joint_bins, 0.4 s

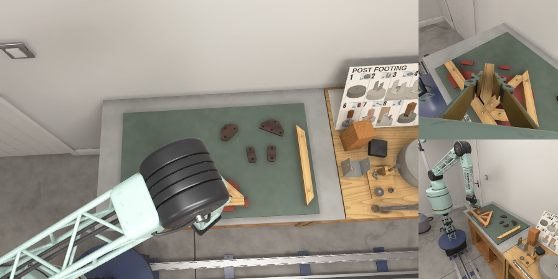R joints 68 63 122 -105 -38 -8, 411 -411 114, 47 44 -77, 69 -73 0, 30. Torso joints 340. Base. Camera 131 -610 1408, 33 2 -94, -6 -100 -4

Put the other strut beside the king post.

127 134 125 130 130 125 25 128 128 128 128
